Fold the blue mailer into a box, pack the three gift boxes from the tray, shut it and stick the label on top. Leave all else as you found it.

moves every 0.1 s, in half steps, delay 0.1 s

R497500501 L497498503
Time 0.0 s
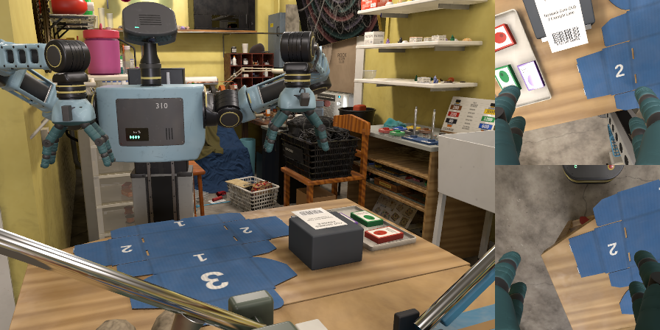C514 R407553478500600500600500509112t519434631i519566631m481566631r481434631e342501520 L528549495500600500400500492112t519566631i519434631m481434631r481566631e547513566

R497494503 L497494501
R497482503e501484498 L497480501e499480497
R498462504e501464498 L499462502e499462497
R499444502e503448499 L498444504e499446497
R499434502e504442500 L498432504e497440497
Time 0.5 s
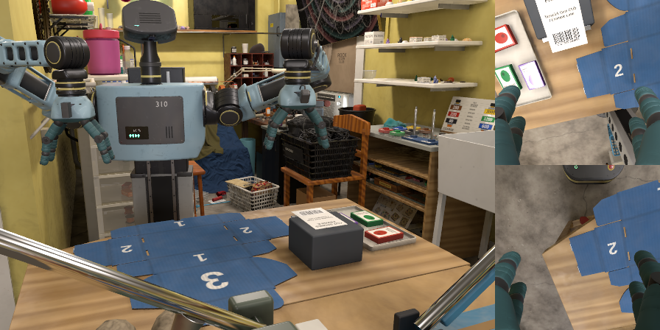C514 R406551478500600500600500509112t519434631i519566631m481566631r481434631e342499520 L528546494500600500400500492112t519566631i519434631m481434631r481566631e547511566

R499434502e504442500 L497432503e497440497
R497440501e503444499 L497438503e497442497
R497446501e501446498 L497446503e499444497
R497448503e501448498 L499448502e499444497
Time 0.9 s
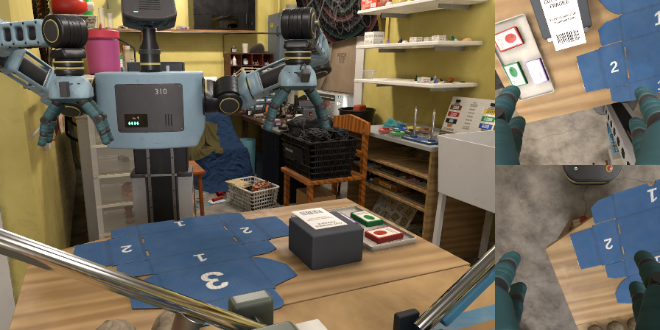C514 R407540478500600500600500509112t519434631i519566631m481566631r481434631e342489520 L528535495500600500400500492112t519566631i519434631m481434631r481566631e547501566

R498456504e499450497 L499456502e501448498
R498470504e499464497 L498470504e501462498
L497486503
hold
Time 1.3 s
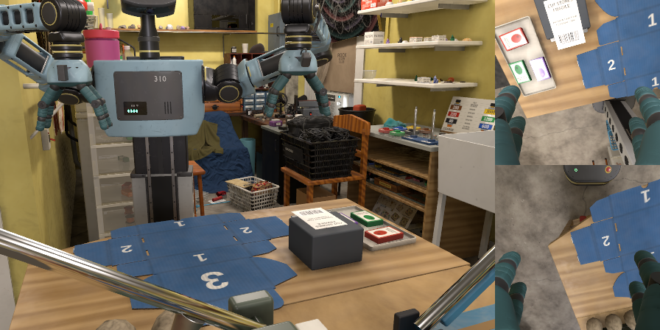C514 R407532478500600500600500509112t519434631i519566631m481566631r481434631e342480520 L528528495500600500400500492112t519566631i519434631m481434631r481566631e547492566

hold
hold
hold
hold
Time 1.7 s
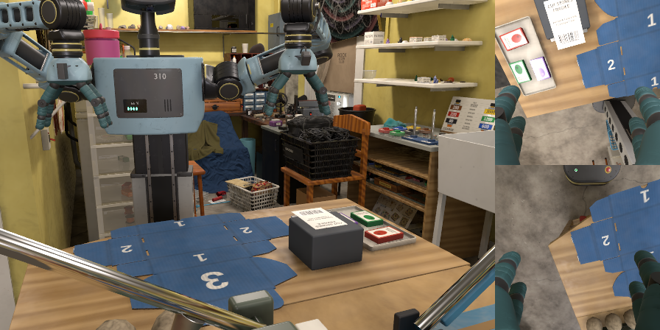C514 R407532478500600500600500509112t519434631i519566631m481566631r481434631e342480520 L528528495500600500400500492112t519566631i519434631m481434631r481566631e547492566

B501500508
B502499523
B503497540
B504496554
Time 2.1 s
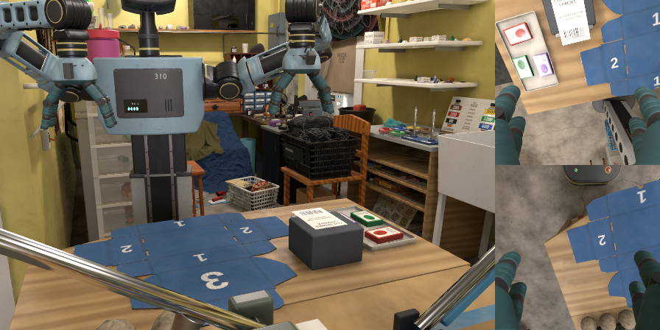C514 R411532477500600500599500513112t519434631i519566631m481566631r481434631e344480517 L532528499500600500401500487112t519566631i519434631m481434631r481566631e548492569

B505496561
B505497560
B505497553
B503498540
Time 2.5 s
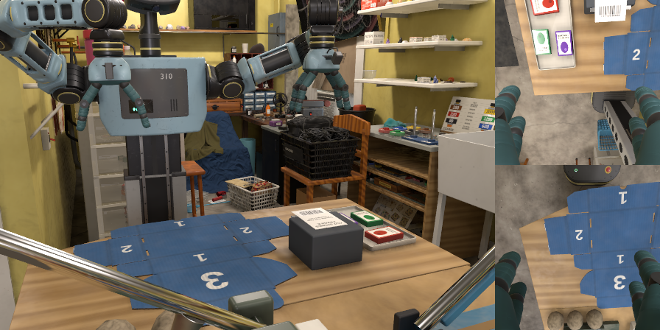C514 R431532474500600500595500530112t519434631i519566631m481566631r481434631e357480502 L546528517500600500405500470112t519566631i519434631m481434631r481566631e549492589

B502499523
hold
hold
R496500500
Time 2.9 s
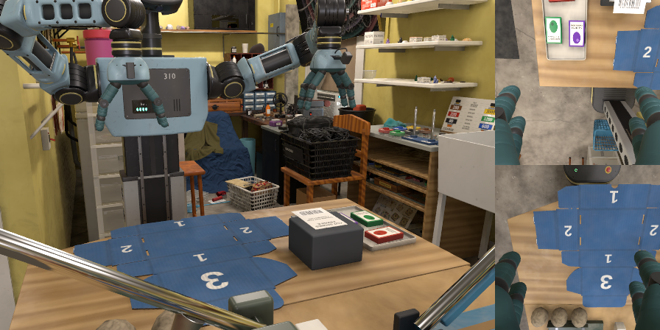C514 R438532474500600500593500536112t519434631i519566631m481566631r481434631e365480496 L550528524499600500407500464112t519566631i519434631m481434631r481566631e548492598

hold
hold
hold
hold
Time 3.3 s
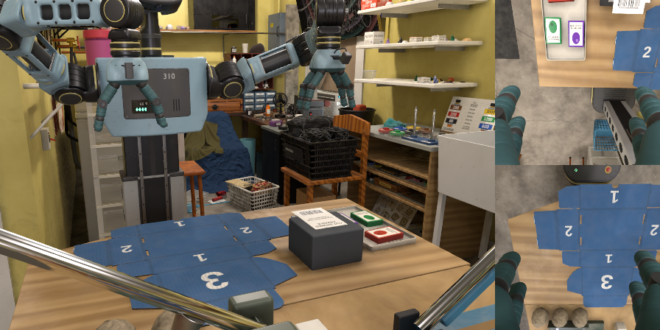C514 R438532474500600500593500536112t519434631i519566631m481566631r481434631e364480496 L550528523500600500406500465112t519566631i519434631m481434631r481566631e548492597

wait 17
L495498498498502499500
L491498487493506497500
L486500472484514493500
L481502454476520489500
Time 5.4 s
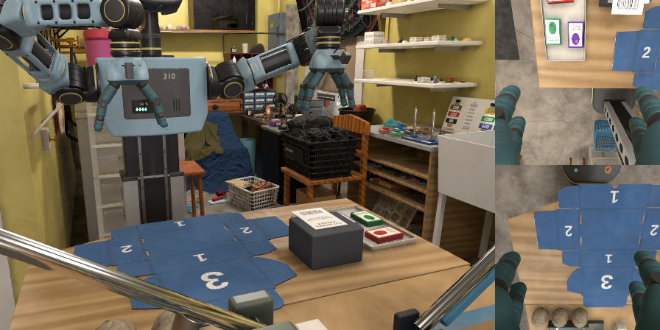C514 R438532474500600500593500536112t519434631i519566631m481566631r481434631e364480496 L550528523500600499406500466112t519566631i519434631m481434631r481566631e548492597

L479508440466524487500
L479518425460524486500
L484528416453522487500e505514502
L488534406446520488500e506520505
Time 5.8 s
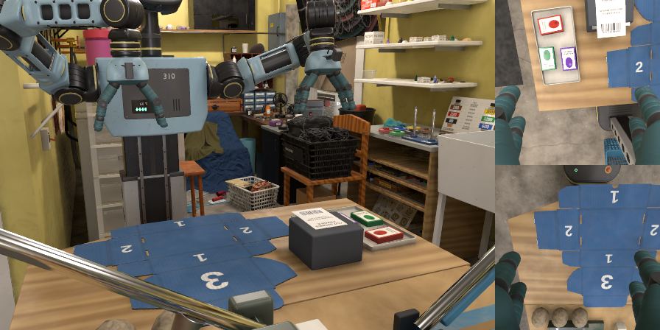C514 R438532474500600500593500536112t519434631i519566631m481566631r481434631e364480496 L547529513506598483403501477112t519566631i519434631m481434631r481566631e549493597

L484536400440520492500e508526510
L477534397433524493500e510534511
L461524398426528495500e510538516
L445512404421534495500
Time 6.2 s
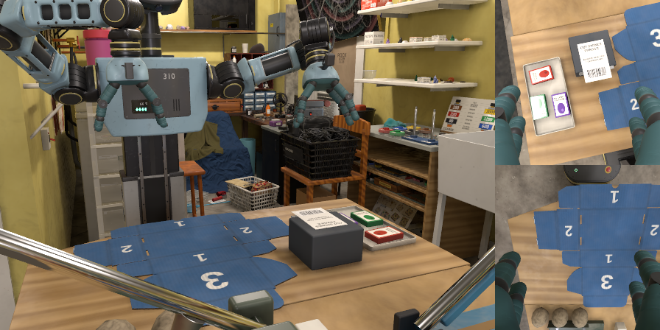C514 R438532474500600500593500536112t519434631i519566631m481566631r481434631e364480496 L545535496507588452401501488112t519566631i519434631m481434631r481566631e550496598

L428494417414540496500
L422466429407546493500
L426430446398550482500e505538522
L432400471394554467500e503530523
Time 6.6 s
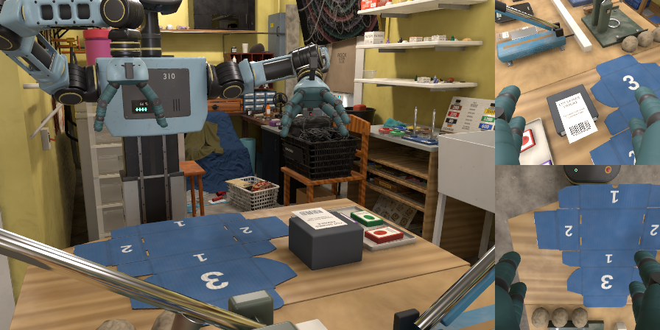C514 R438532474500600500593500536112t519434631i519566631m481566631r481434631e364480496 L533533478493551414401505511112t519566631i519434631m481434631r481566631e552505601

L425392501399560456500e501524522
L408410533411570448500e501522522
L391446565426580444500e499520517
L379494592444590439500e499516517
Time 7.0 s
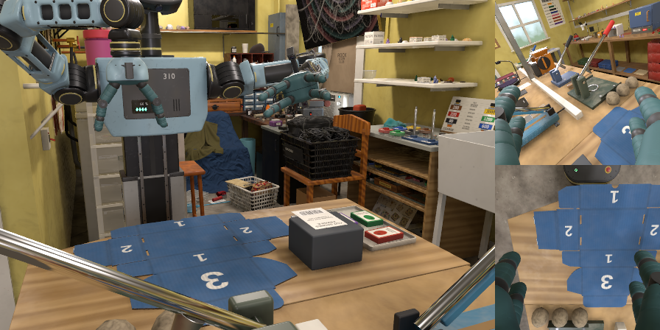C514 R438532474500600500593500536112t519434631i519566631m481566631r481434631e364480496 L523517476472508404411535529112t519566631i519434631m481434631r481566631e552507604

L379542612462598430500e499510511
L393580618478602418500e501498494
L422608612490602401500e502480472
L463624595501598388500e501458450
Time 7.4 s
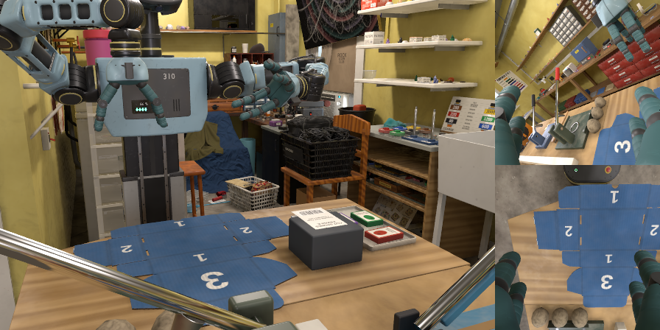C514 R438532474500600500593500536112t519434631i519566631m481566631r481434631e364480496 L501522495425507435462576552112t519566631i519434631m481434631r481566631e552509606

L509626577507592378500e499446431
L554614560515584377500e494438422
L587590546522574380500e488440420
L609562535525562388500e485444423
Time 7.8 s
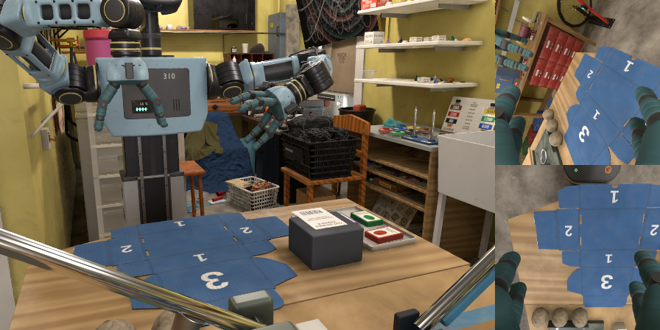C514 R438532474500600500593500536112t519434631i519566631m481566631r481434631e365480496 L500541507421555472534577554112t519566631i519434631m481434631r481566631e552503599

L617534523527548398500e482452428
L612512514526536411500e481458436
L600496508522526422500e481464445
L584484503520518437500e483472455
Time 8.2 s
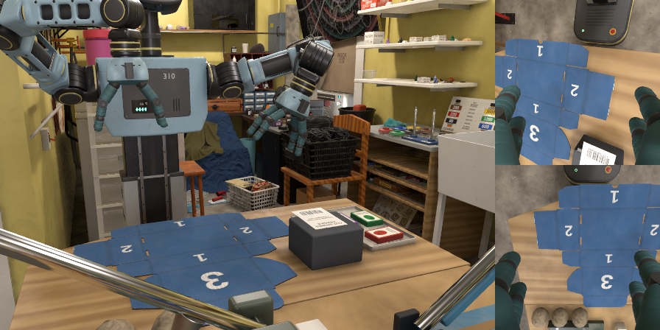C514 R438532474500600500593500536112t519434631i519566631m481566631r481434631e364480496 L522550513466594503586529542112t519566631i519434631m481434631r481566631e548494586

L563480502515512452500e485478465
L541484501511508467500e490486473
L522490501505504480500
hold
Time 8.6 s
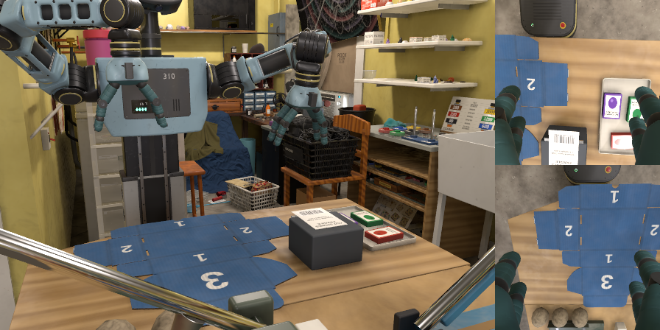C514 R438532474500600500593500536112t519434631i519566631m481566631r481434631e364480496 L532548513491599512593504537112t519566631i519434631m481434631r481566631e547492583

hold
L499498502
hold
hold
hold
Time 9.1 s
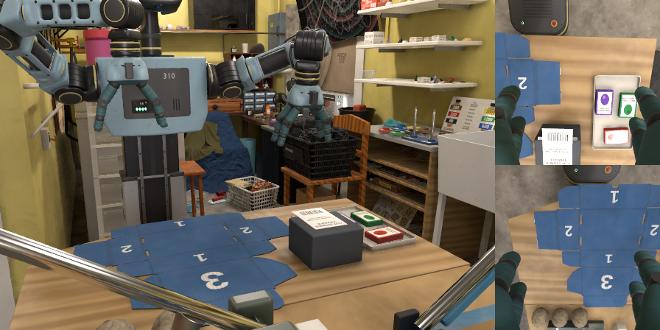C514 R438532474500600500593500536112t519434631i519566631m481566631r481434631e364480496 L534547513495599513593500536112t519566631i519434631m481434631r481566631e547491582

hold
L497498503
L496496505
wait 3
R496516509497484501500t500502500i500498500m500498500r500502500 L463516479t500498500i500502500m500502500r500498500
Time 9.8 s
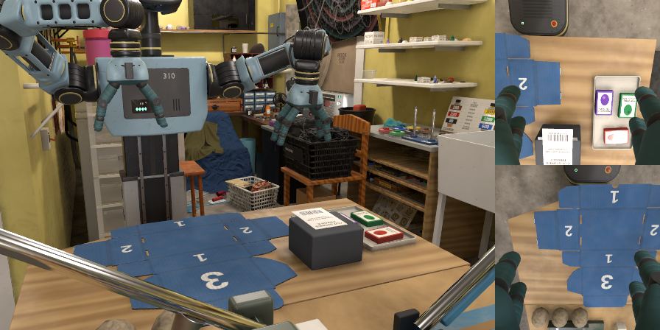C514 R438532474500600500593500536112t519434631i519566631m481566631r481434631e364480496 L533547513495599513593500536112t519566631i519434631m481434631r481566631e547491582

R493534515495466502500t500512500i500488500m500488500r500512500 L430534457t500496501i500507502m500507502r500493502
R492546518495452502500 L402548440t500499500i500501500m500501500r500499500
R489550519495448502500t500511500i500489500m500489500r500511500 L392554433
R490552522492448503500t500511499i500490499m500490499r500510499 L389554434500500500500i500498499m500498499r500502499
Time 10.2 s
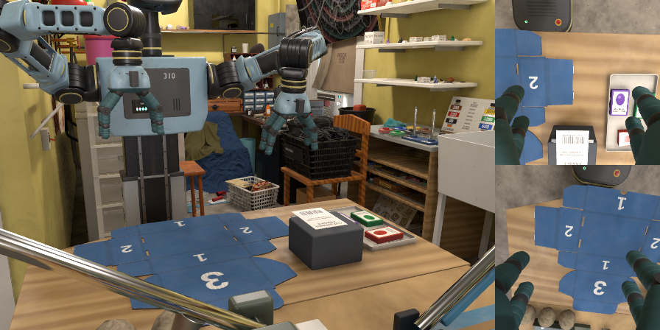C514 R437537476499600498585502552095t519445631i519556632m481556632r481444632e363481495 L523553506495599513593500536110t519564632i519437632m481437632r481563632e544490575

R492552523492448503500t500511498i500489500m500489500r500511500 L389554434
R492552523492448503500t500511493i500489495m500489495r500511495 L391554435e442508405
R492552523493446501500t500515485i500488488m500488488r500512488 L391556435
R492552523492446503500t500516483i500485483m500485483r500515483 L394558434
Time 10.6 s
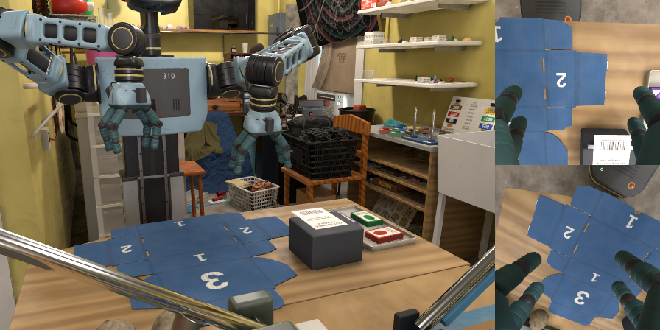C514 R436546479498600493566507575070t519458627i519544630m481544630r481456630e361484494 L505562495496599514593499536112t519564631i519436631m481436631r481564631e536491559

R492552523494446504500t500513486i500486484m500486484r500514484 L398564434
R492552523494448504500t500499500i500495498m500495498r500505498 L416580439
R492552523495448502500t500508497i500485494m500485494r500515494 L436600447
R492552523493448501500t500502499i500497499m500497499r500503499 L457616454
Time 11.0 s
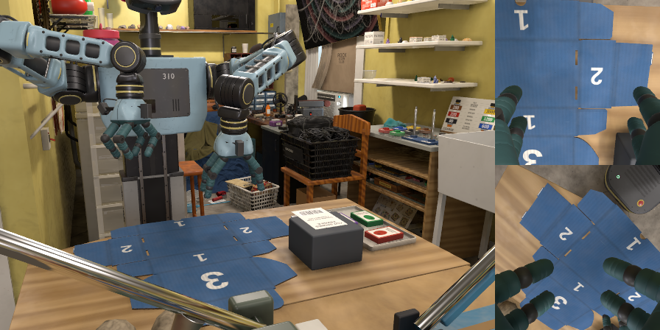C514 R435556482500599488536511593043t519470616i519530617m481530617r481470617e360489493 L488576484495599515593499536112t519564631i519436631m481436631r481564631e522498542

R494550523492448503500t500513492i500484491m500484491r500516491e494514495 L474618462
R494550523492448503500t500515489i500479485m500479485r500521485e495514496 L486588474
R494552523494448504500t500499499i500500498m500500498r500500498e498514495
R493552525494448504500t500491503i500510501m500510501r500490501
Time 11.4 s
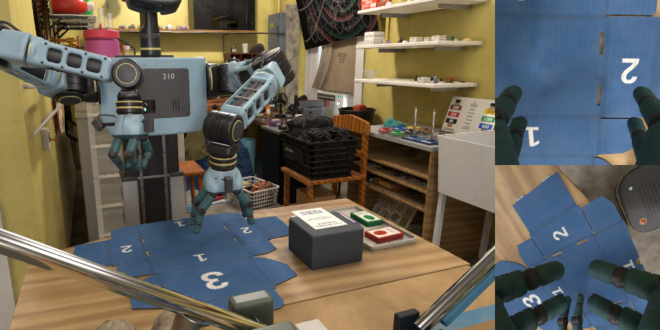C514 R434565486502599484506516599011t519485607i519511606m481511606r481489606e358491492 L484591478495599514593499536112t519564631i519436631m481436631r481564631e516508536

R495552526492448503500
R499556530490448502500t500494502
R506560536488450501500
R519558544486460498500
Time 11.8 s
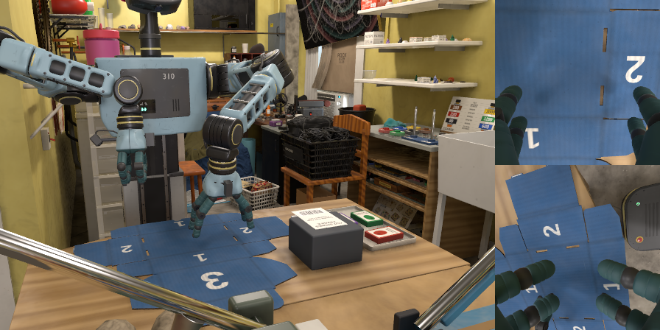C514 R434575490506598480477520595037t519473611i519526611m481526611r481474611e359494490 L484592478495599513593500536112t519564631i519436631m481436631r481564631e516508536

R530556554482472496500
R541552559479486493500
R546550563479494493500
R551548563480498491500
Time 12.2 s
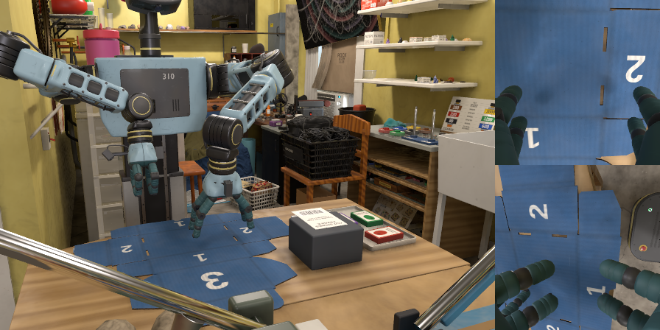C514 R440584498511595471466531589037t519473611i519527611m481527611r481473611e371498488 L485592478495599513593500536112t519564631i519436631m481436631r481564631e516508536

R551548563480498491500e610530500
R552546564478500490500e614534506
R548544559480500491500e610538515
R535530544486500492500
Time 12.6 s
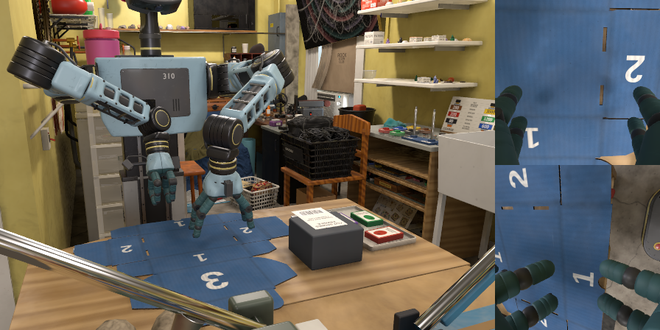C514 R448592508515590459468543584037t519473611i519527611m481527611r481473611e390503488 L485592478495599513593500536112t519564631i519436631m481436631r481564631e516508536

hold
hold
hold
R497500501
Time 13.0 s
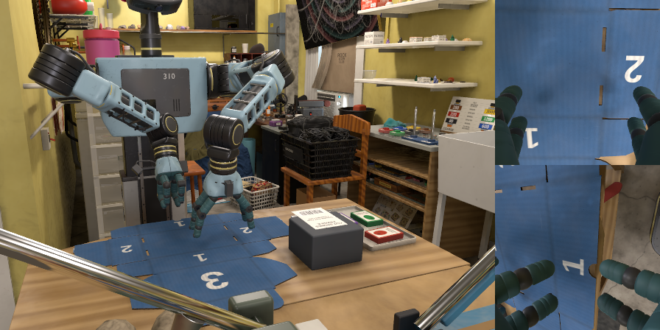C514 R451594511517588457469547583037t519473611i519527611m481527611r481473611e395505489 L485592478495599513593500536112t519564631i519436631m481436631r481564631e516508536

hold
hold
hold
L501500503
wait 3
R507512499 L501524503
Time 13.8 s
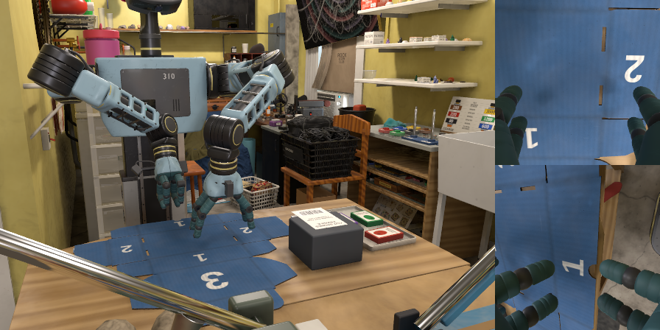C514 R451594511517589457469546583037t519473611i519527611m481527611r481473611e395505489 L485592478495599513593500536112t519564631i519436631m481436631r481564631e516508536

R514522498 L501548503
R521532497 L501554503
R523532497 L502542501
R516524499
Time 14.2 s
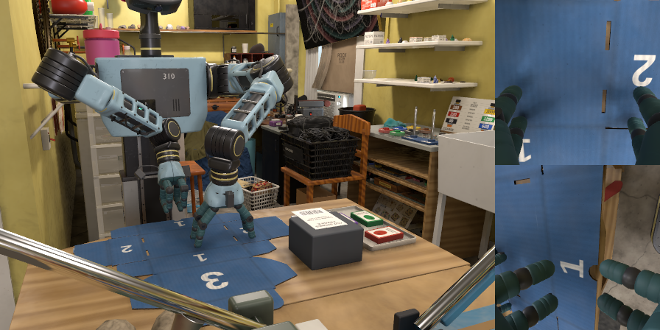C514 R453598510517589457469546583037t519473611i519527611m481527611r481473611e397507490 L485599478495599514593500536112t519564631i519436631m481436631r481564631e515512535

hold
L499512502
Lm500502501
hold
Lr500499501
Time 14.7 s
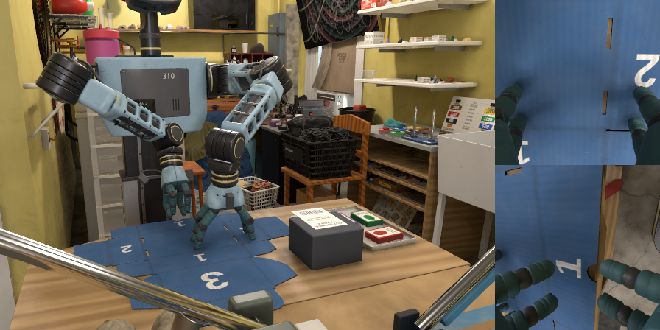C514 R455600510517588457469547583037t519473611i519527611m481527611r481473611e398510490 L485599478495599512593500536112t519564631i519436631m481435631r481565631e515513535

R497500507 L495512515m500502501
R490500522 L485512537
R489500530 L483512547r500498501
R491498524 L487512538m500503501
L494512523504502500500r500497501
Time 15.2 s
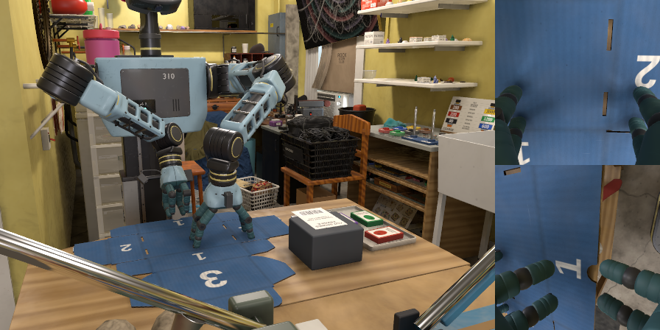C514 R454600512517589457469546583037t519473611i519527611m481527611r481473611e399511490 L484599481495599511593500536112t519564631i519436631m481435631r481566631e517511536

Lm500504502
Lr500496501
Lm500505502
Lm500506502
hold
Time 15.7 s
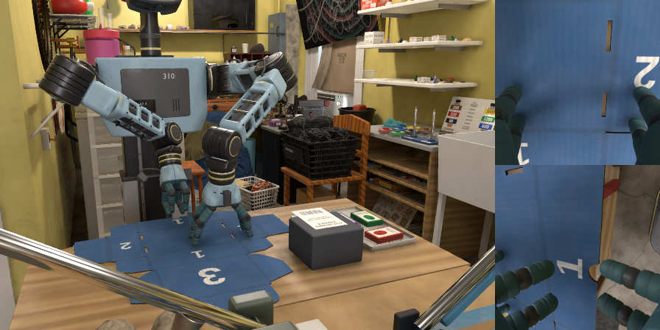C514 R453600514517589457469547583037t519473611i519527611m481527611r481473611e400511490 L484599483495599512593500536112t519564631i519436631m481434630r481565630e518510537

R496500500 Lm500507503r500495502
R481508494
R465518486e477500492
R450526479502500501500e467498489 Lm500508503
R446526478 Lr500494502
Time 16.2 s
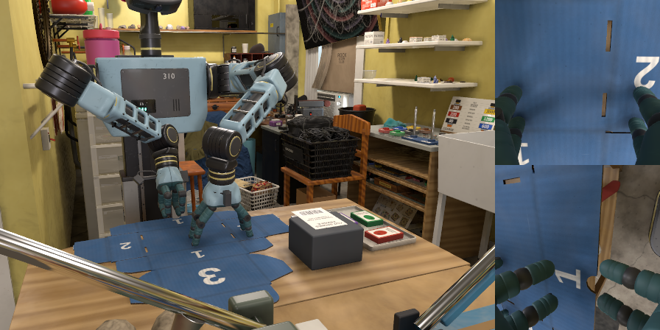C514 R450602512517588457469547583037t519473611i519527611m481527611r481473611e398511490 L484599483495599511593500536112t519564631i519436631m481434631r481565630e518510537

R451524473 Lm500509503
R460520473501500503500 L497512507503502499500
R477510468 L497516507495502496500m500510503
R494498469 L498520510486500492500r500493503
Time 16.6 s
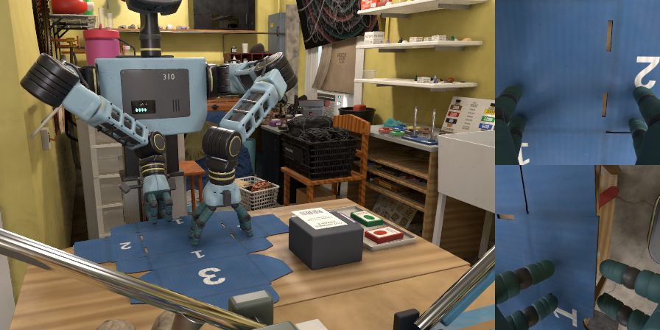C514 R442606508517589458468546583037t519473611i519527611m481527611r481473611e391511488 L483599483495599511593501536112t519564631i519436631m481434631r481566630e518510537

R503484475 L498522510479500488500m500510503e502476505
R505472485 L498520510475500488500r500492503
R505458485 L499516511475502488500t500499500m500510503
R506446477 L499516511476502489500m500510503e502480505
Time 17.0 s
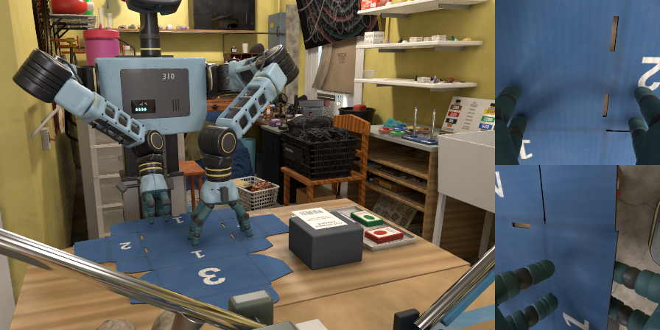C514 R442603504516589458468545583038t519473611i519527611m481527611r481473611e388508487 L483599483501600497593500536112t519565631i519435631m481436631r481565631e520506538

R510434458498500499500e463444503 L498516508482500492500m500507502r500494502e503492503
R514426436495500498500e455440506 Lt500498501i500502501m500504501
R520436412489500495500e458452505 Lm500499500r500503499
R523456396484500493500e465470504 Li500503501m500494498r500505498
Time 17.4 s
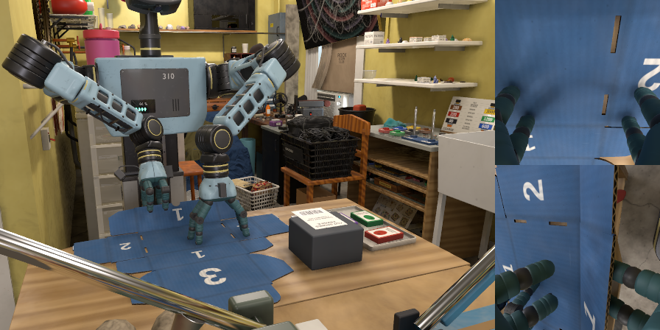C514 R443593498517588456468547582039t519473611i519528612m481528612r481473611e383501488 L483599483505599487593500537112t518565630i519434630m481444633r481558633e520502539

R521482402483500494500 Li500504502m500493498r500506498
R516496422485500495500i500499499m500498499 Lt501497501m500494498
R505478476496500498500i500499499m500498498 Li500505502m500496499
R489448524507498503500 Li500505502
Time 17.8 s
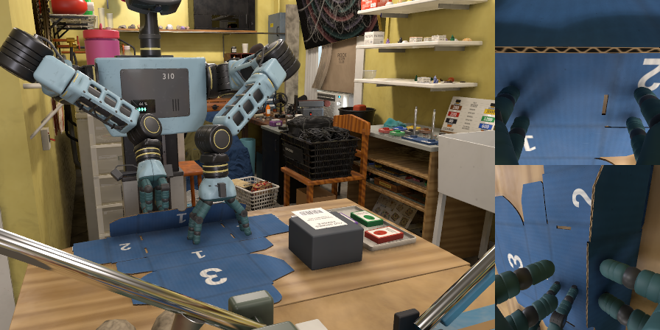C514 R446589483520584449470554578038t519473611i519527611m481528612r481473611e379498488 L483599483505599488593500537112t518565631i519434630m481438632r481564631e520502539

R457430531516476509500
R432432509518450513500e363462525 Lt500496502i500506503
R425450472517426512500e316508528
R432468447515410507500m500501501e312554535 Li500507503
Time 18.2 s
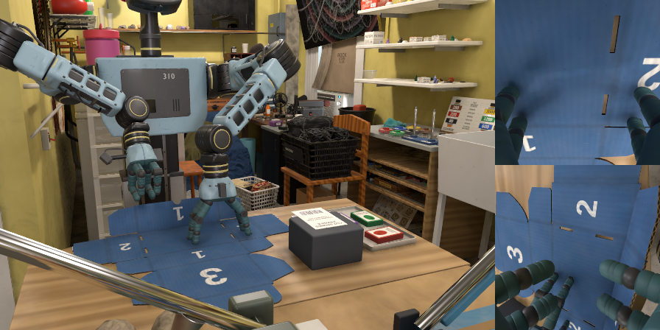C514 R439579486523589460454546576037t519473611i519526611m481526610r481473611e367492490 L483599483505599488593500537112t519565631i519434630m481436631r481564631e520502539

R454490428508404502500e346578533
R474502418502402495500e397574528 Li500508503
R489512414498402490500 Lt501495502
R495514410497404488500
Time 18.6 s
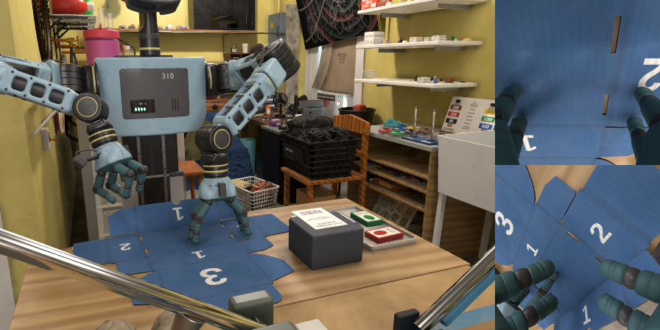C514 R432577473540590485418543538037t519473611i519526611m481527611r481473611e339503496 L483599483504599487593501537112t518566631i519434631m481436631r481564631e521502540

R500514410495406487500 Lt501494502
R501514410496408485500 Li500508503
R507522417496412485500 Li500509503
R513532424495422487500
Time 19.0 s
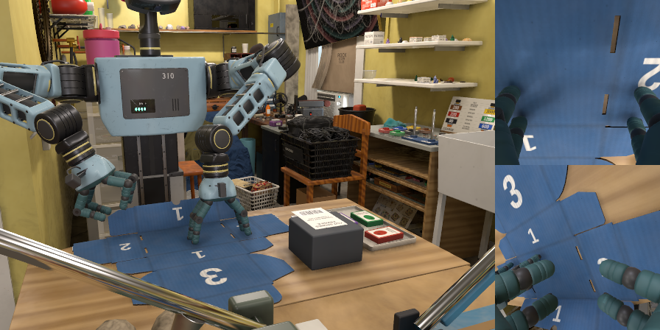C514 R431580459549587508413549492037t519473611i519526611m481527611r481473611e342511493 L483599483505599488593500537112t519565631i519434631m481436631r481564631e521502540

R519546440496444489500 Lt501494502
R523560455497466492500 Lt501493502i500510503
R526570468 L502520505499502497500
R526572477 Li500511503
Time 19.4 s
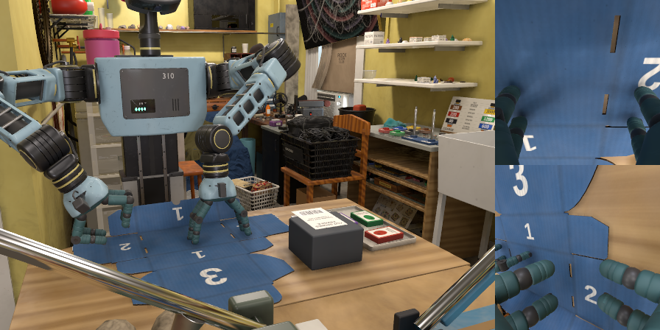C514 R434588451550585519420553471037t519473611i519526611m481527611r481473611e351517489 L483599483504599488593500536112t519565631i519434631m481436631r481564631e521502540

R520552485 Li500511503
R510530492 Lt500493503i500512503
Lt500492503
Li500513504
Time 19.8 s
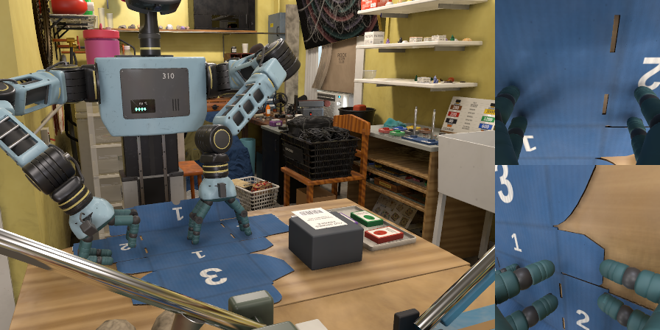C514 R437596448550584520421554470037t519473611i519526611m481527611r481473611e358523488 L483599483505599488593500536112t519565631i519434630m481436631r481564631e520502539

R502500501
Li500513504
Lt500491503
Li500514505
R504500502
Lt500490503i500515505
hold
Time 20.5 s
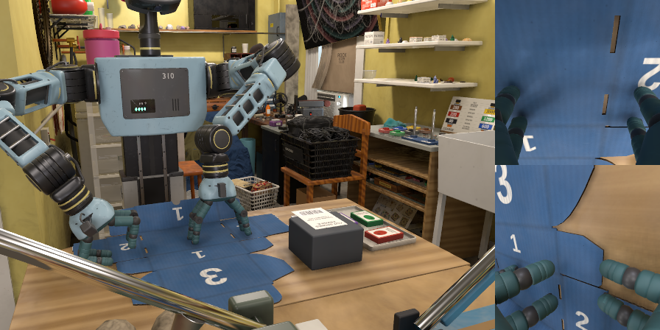C514 R437596448550585519421553470037t519473611i519526611m481527611r481473611e358523488 L483599483505599488593500537112t519565631i519434630m481436631r481564631e520502539

hold
R508520497500498500500 Li500516505
R515536496500496500500 Lt500490503
R524536500 Li500517505
R528520506
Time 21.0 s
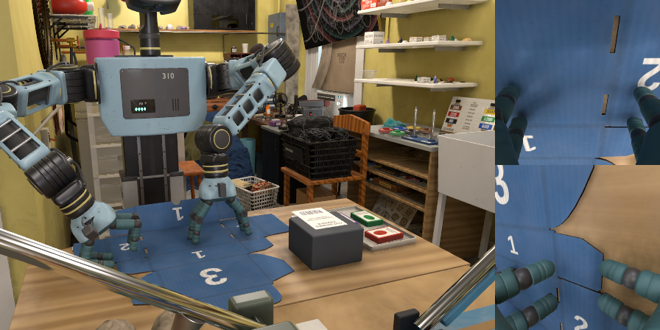C514 R438598448550585520421553469037t519473611i519526611m481527611r481473611e360525487 L483599483505599488593500537112t518565631i519434630m481436631r481564631e520502539

R523504508 Li500518505
R518494508i500501501
R516488507 L502520505t500489503i500518505
R516480507
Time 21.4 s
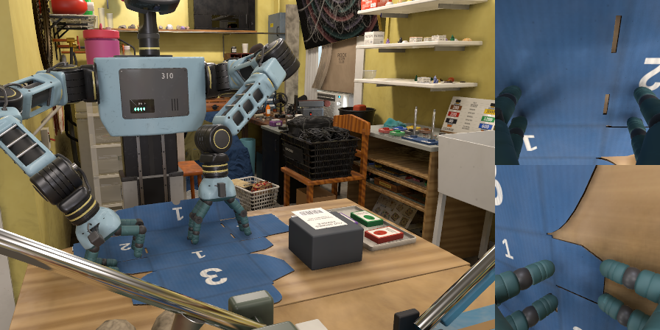C514 R439600448549585520421553468038t519473611i519527611m481527612r481473611e362526487 L483599483504599488593501537112t519565631i519435631m481436631r481564631e521502540

R516470507
R520462509e502478496
R527454512i500498498m500498498 Lt500488504
R539450516m500497498
